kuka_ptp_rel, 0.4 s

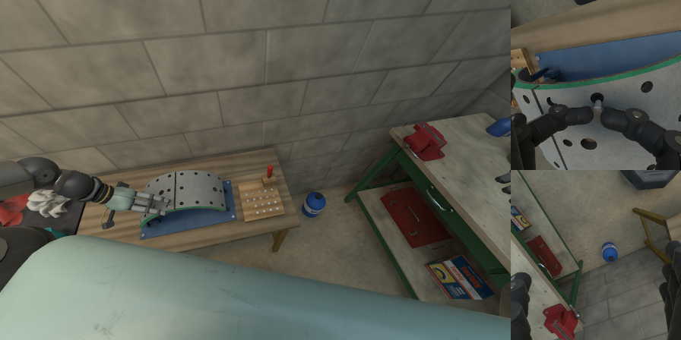R joints 133 -12 93 115 75 40 72, 357 -489 1361, 0 0 -100, 0 100 0, 126, tips 0 -75 145, 23 74 147, 0 74 147, -23 74 147. L joints 65 100 -102 113 -42 13 16, 313 443 1006, 14 -40 -90, -8 91 -42, 5, tips 0 13 129, 23 -82 144, 0 -10 131, -23 -79 145. Torso joints 937. Base. Head 10 56. Camera 122 15 1652, 55 10 -83, 17 -98 0

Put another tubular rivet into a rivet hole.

R: PTP_REL {A1 0.08, A2 -0.19, A3 -0.20, A4 0.32, A5 0.01, A6 0.05, A7 -0.22}
L: PTP_REL {A1 -0.18, A2 0.04, A3 -0.17, A4 -0.13, A5 0.34, A6 0.08, A7 -0.21}
L: GRIP(0.0)
